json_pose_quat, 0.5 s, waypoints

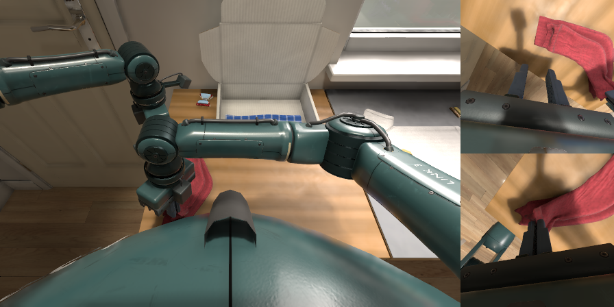R 306 127 54, -13 7 -99, 85 -51 -15, 3. L 491 171 88, 0 -1 -100, -91 -42 0, 31. Base. Head 0 53. Camera 103 1 530, 60 0 -80, 0 -100 0
{"right": {"position": [0.306, 0.127, 0.054], "rotation": [0.065, -0.867, -0.493, 0.041], "gripper": 0.003}, "left": {"position": [0.491, 0.171, 0.088], "rotation": [0.002, 0.843, -0.538, 0.002], "gripper": 0.031}, "base": [0.000, 0.000, 0.000], "head": [0.000, 0.923]}

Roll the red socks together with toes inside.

{"right": {"position": [0.350, 0.107, 0.062], "rotation": [0.223, -0.840, -0.478, 0.129], "gripper": 0.006}, "left": {"position": [0.418, 0.239, 0.120], "rotation": [0.002, 0.760, -0.650, -0.002]}}
